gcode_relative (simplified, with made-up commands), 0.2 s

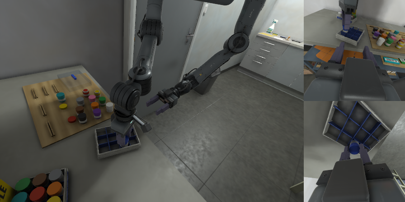R 547 -357 60, 0 0 -100, -88 47 0, 33. L 387 -230 78, 57 -80 -21, -81 -58 0, 60. Base. Camera 876 -345 527, -76 16 -63, 9 99 14

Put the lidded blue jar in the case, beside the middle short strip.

T1 G91 G1 X-0.1 Y-0.1 Z-7.2 A0.1 B-0.2 C0.0 S0.0
